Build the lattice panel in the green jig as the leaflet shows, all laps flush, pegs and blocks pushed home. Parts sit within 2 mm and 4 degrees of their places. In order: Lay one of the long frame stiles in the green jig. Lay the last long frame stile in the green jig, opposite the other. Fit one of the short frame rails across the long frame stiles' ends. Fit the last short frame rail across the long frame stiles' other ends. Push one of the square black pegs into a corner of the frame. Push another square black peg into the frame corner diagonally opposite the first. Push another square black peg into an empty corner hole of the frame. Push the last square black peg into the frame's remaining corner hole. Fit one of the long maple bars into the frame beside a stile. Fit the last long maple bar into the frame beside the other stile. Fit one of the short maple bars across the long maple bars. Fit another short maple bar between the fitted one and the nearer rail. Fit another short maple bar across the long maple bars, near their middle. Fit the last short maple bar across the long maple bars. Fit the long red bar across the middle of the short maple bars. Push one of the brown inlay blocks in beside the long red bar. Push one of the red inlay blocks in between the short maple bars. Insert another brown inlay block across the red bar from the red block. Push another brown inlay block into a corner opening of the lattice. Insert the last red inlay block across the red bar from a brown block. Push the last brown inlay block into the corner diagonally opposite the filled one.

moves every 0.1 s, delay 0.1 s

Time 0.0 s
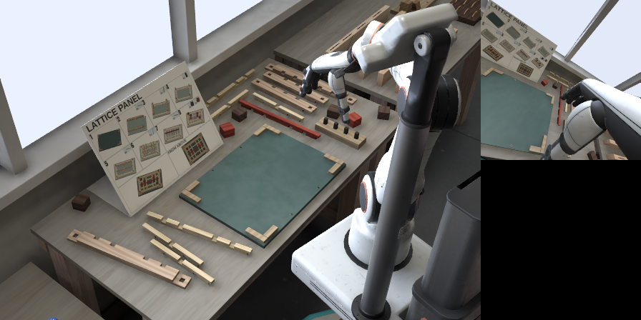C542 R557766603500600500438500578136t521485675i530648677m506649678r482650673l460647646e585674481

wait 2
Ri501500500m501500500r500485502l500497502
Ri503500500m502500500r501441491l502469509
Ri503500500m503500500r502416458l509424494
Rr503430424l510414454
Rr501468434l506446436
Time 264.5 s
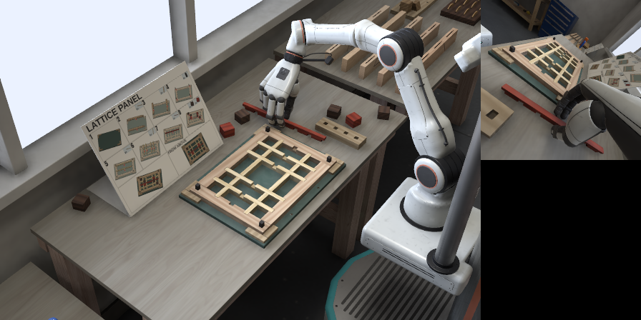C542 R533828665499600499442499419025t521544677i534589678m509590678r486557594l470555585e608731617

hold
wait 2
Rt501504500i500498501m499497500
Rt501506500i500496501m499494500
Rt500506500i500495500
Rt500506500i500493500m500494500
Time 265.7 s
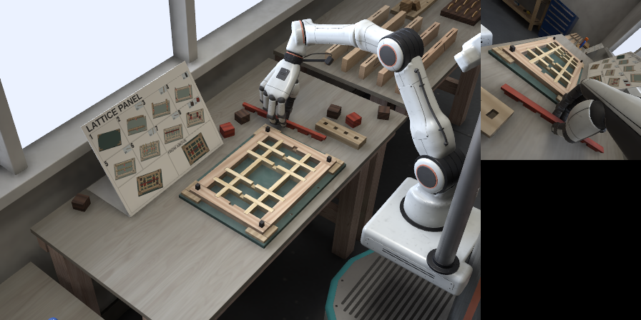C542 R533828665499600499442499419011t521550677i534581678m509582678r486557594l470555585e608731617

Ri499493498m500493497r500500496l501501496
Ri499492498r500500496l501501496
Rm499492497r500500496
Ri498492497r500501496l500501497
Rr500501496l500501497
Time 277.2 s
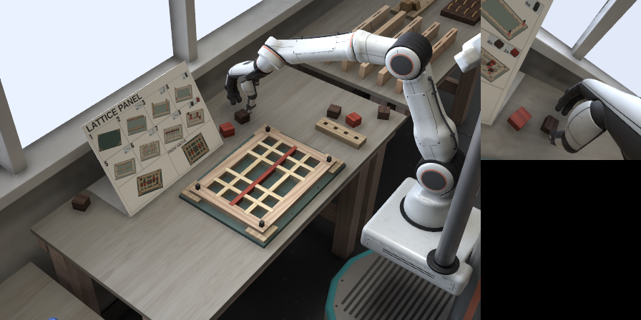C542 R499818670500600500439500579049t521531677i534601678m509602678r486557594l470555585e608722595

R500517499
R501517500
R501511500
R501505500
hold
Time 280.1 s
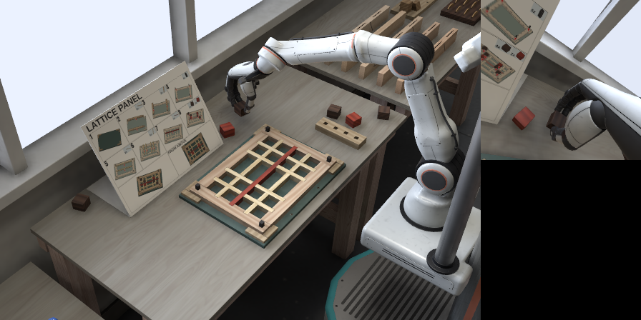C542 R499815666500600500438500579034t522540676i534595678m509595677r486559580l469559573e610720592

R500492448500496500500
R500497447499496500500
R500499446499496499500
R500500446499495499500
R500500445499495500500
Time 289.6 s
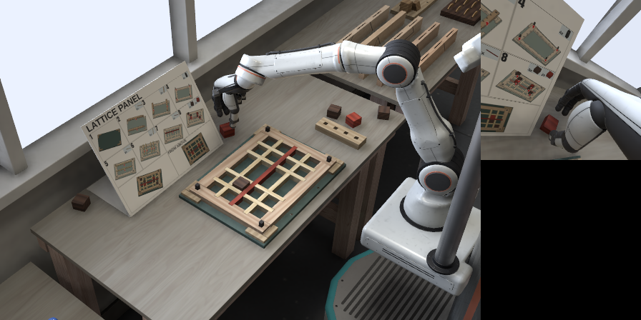C542 R487817652500600500455500589049t521531677i533601678m508601678r486557594l470556584e601724589

hold
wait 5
R499504500500502500500
R498510501500504500500
R499516500
R500516500500501500500
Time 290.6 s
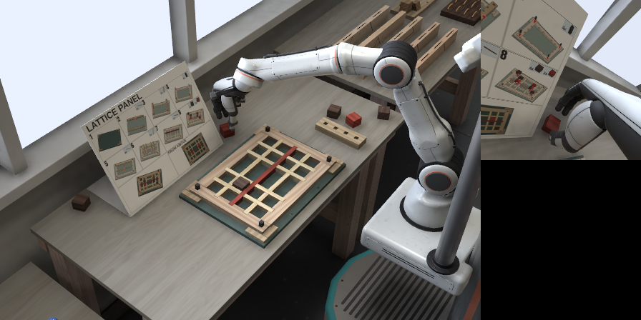C542 R486820652500600500458500591049t521531677i533601678m508601678r486557594l470556584e599725590

R501514500
R501511500
R502505500
hold
hold
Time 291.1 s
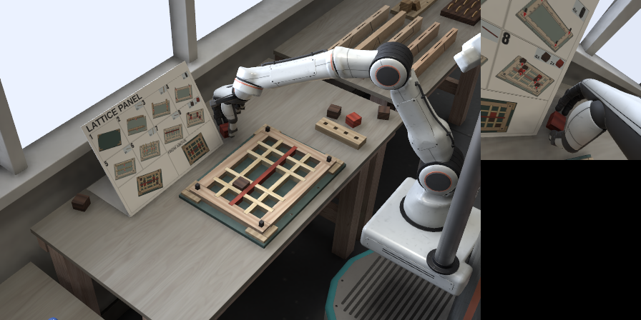C542 R486826652500600500459500591049t521531677i533601678m508601678r486557594l470556584e597726590

R501499500
Rt500504500i500497500m500498500
Rt500506500i500494500m500496500
Rm500496500
Rt500505500i500494500m500496500
Rt500505500i500494500m500496500
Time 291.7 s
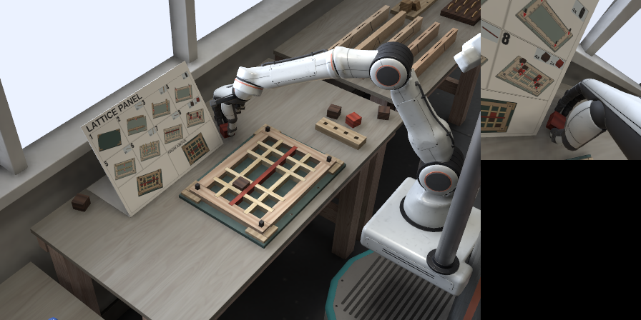C542 R486826652500600500459500591039t521537677i533596678m508597678r486557594l470556584e597726590

Rt501500500i500499500m500496501
Rt501503499i500497499m501500500
Rt501510498i499495499m500498499r500501497l500500498
Rt501516496i499492498m500496497r500500496l501501496
Rt501517496i499492498m500494498r500500496
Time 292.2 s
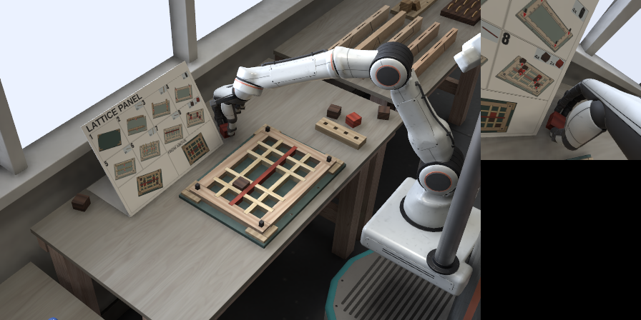C542 R486826652500600500459500591035t521538677i534594679m509596678r486557592l469556583e597726590

Ri499491498m500493498r500500496l501501496
Rr500500496l501501497
Rr500501496l501501497
Rr500501496l500501497
hold
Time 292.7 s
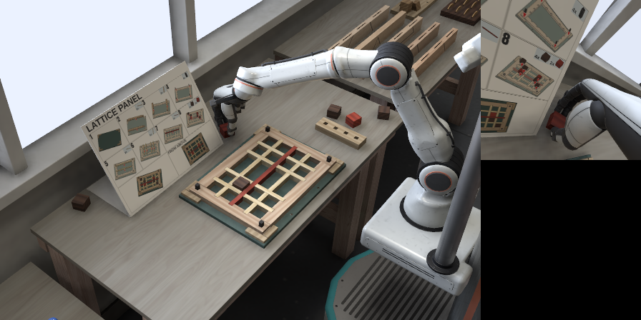C542 R486826652500600500459500591034t521539677i534594679m509595678r486557586l470558577e597726590

R501498500r500501496l500501497
R501493500
R501486500t502516496r500501497l500501497
R503475499
R507468495500499500500r499502498
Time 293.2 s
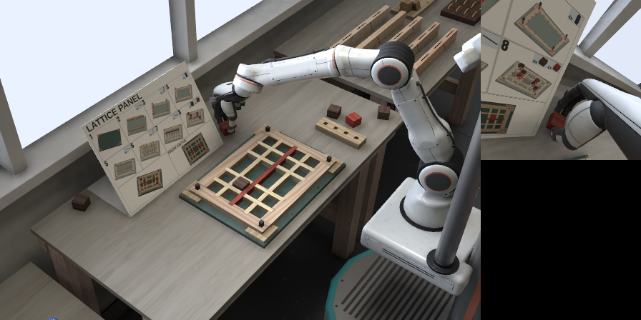C542 R487822652500600500459500591034t521539677i534594679m509595678r486558581l469559573e597726590

R517470484500496500500
R528478473500493500500
R536487466499491500500
R540495462499489499500
R541499461499488499500
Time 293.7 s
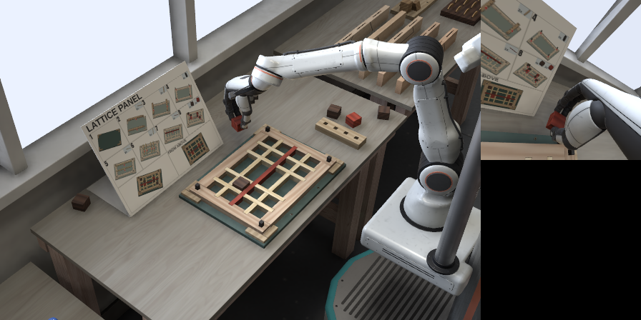C542 R499811639500600501449499586034t521539677i534594679m509595678r486560580l469559572e613718583

R539500461499487499500
R538500460499485499500
R535500463499485499500
R528504470498486499500
R521508477498488499500
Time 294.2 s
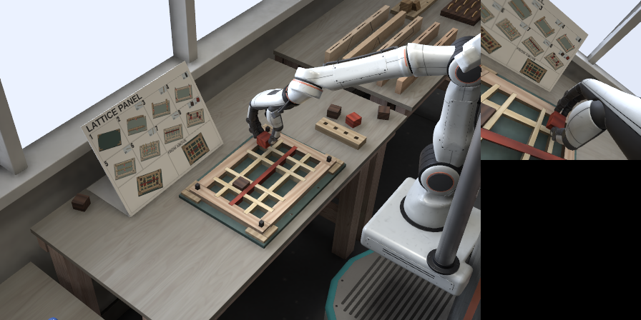C542 R519811619499600501428499570034t521539677i534594679m509595678r486560580l469559572e639713574

R511510487498493499500
R505510494
hold
hold
hold
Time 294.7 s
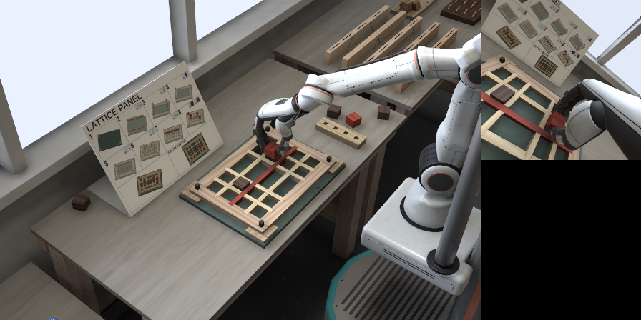C542 R523815614500600500422500563034t521539676i534594679m509595678r486560580l469559572e646713573

hold
hold
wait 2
R503504500501502500500
R504507500501504501500t503515496i499490497m499493497r500502499
R503507500501504501500
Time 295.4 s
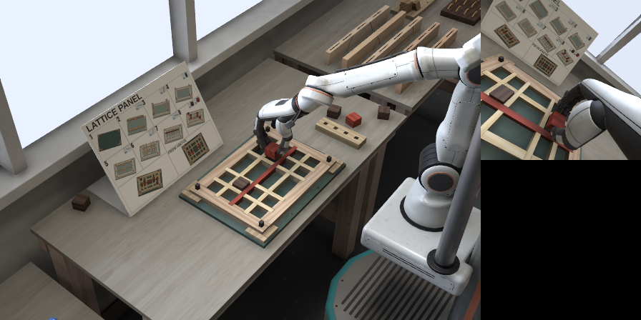C542 R523816614500600500424500565034t521539676i534594679m509595678r486560580l469559572e645713573

R501504501
R501503501
R501503502
R500503501
R501504500
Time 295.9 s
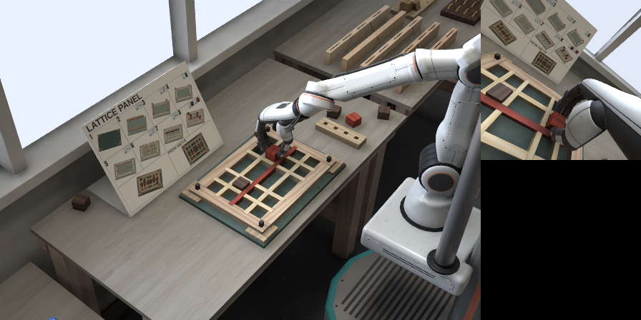C542 R524818614499600501425499567034t522538677i534593678m509594677r486561579l469559572e645713573

R501505500
R501507500
hold
hold
R501499501
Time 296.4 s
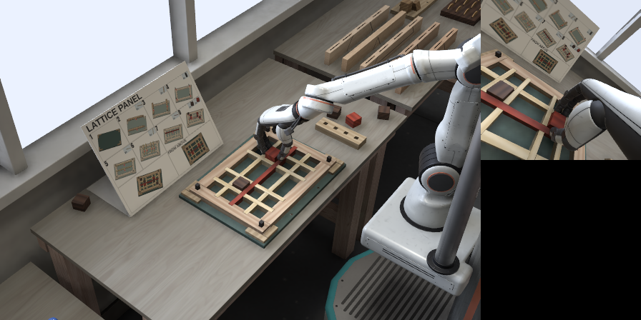C542 R524821614500600501425499567034t522538676i534593678m508594677r486561579l469559572e644713573

hold
Rt500517496i499492498
hold
Rt500512498i499494499m500496499
Rt501504500i499498500m500498500
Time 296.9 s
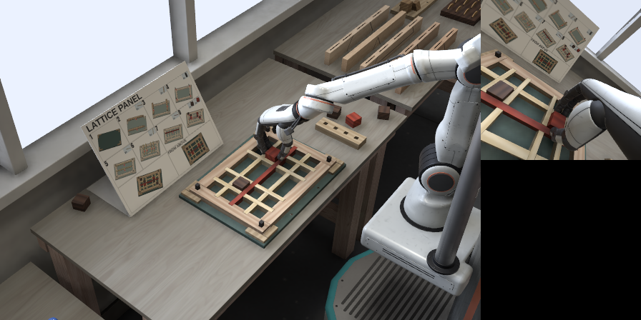C542 R524821614500600501425499567034t522538676i534593678m508594677r486561579l469559572e644713573

Rt501499500i500501500m500500499
Rt501499500m500501500
Rt500498499i500502499m500502499
Rt500498500i500502500m500503500
Rt500495500i500507500m500505500r500499502l500499502
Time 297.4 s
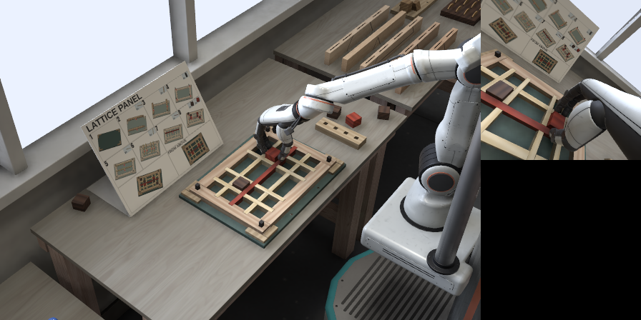C542 R524821614500600501425499567039t522535677i534595678m509596677r486561579l469559572e644713573

Rt499496500m500504501
Rr500497508l501497507
Ri499501500m500501501r500498505l501498504
Rr500498509l501498508
Rm500501500r500499507
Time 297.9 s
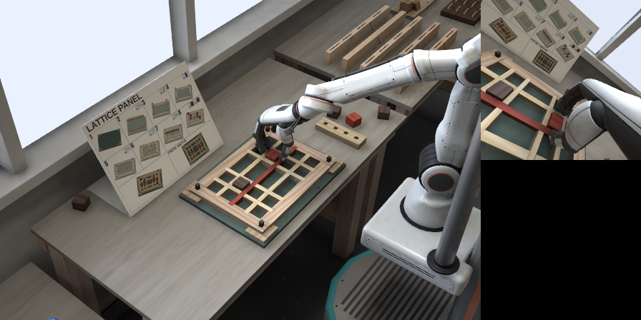C542 R524821614500600501425499567049t522531677i534601678m509601678r486558586l469556578e644713573

Rr500499506l501499505
hold
Rr500500501l501500501
hold
R501495500l500500501
R501490500
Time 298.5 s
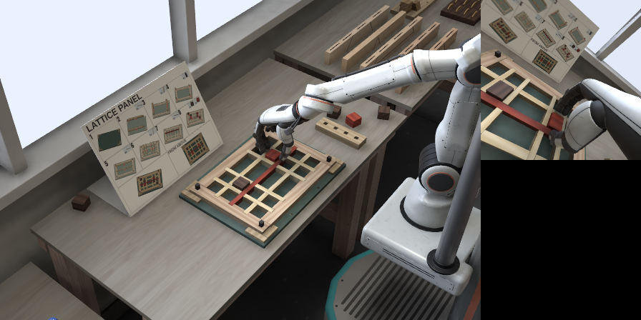C542 R524821614500600501425499567049t522531677i533601678m509602678r486557593l470555584e644713573

R501485500
R503484498
R509488492
R514494486
R514501486
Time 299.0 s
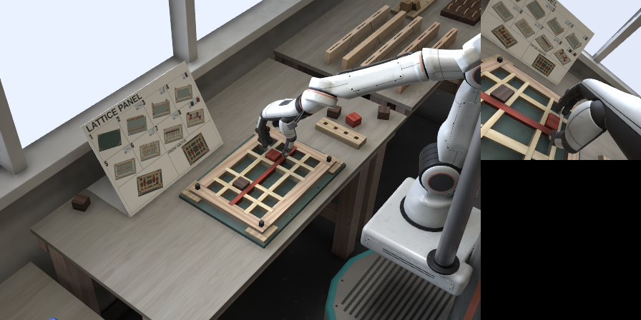C542 R526814612499600501425499567049t521531677i533601678m509602678r486557593l470555585e648713572

R511505489
R507508494
R502509498
R501509500
R500507501
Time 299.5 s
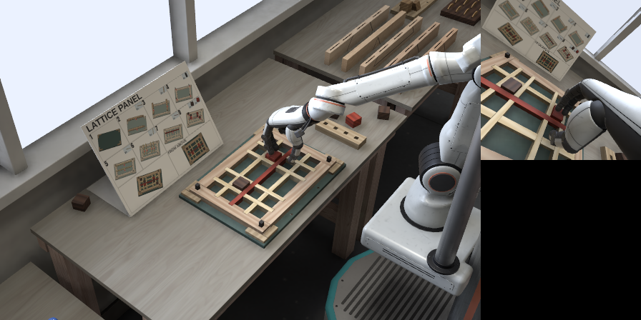C542 R530818607500600501425499567049t521531677i533601678m509602678r486557593l470555585e653714572

hold
R501501500
R501501500i500501500
hold
R501500500i501501500
R501495500
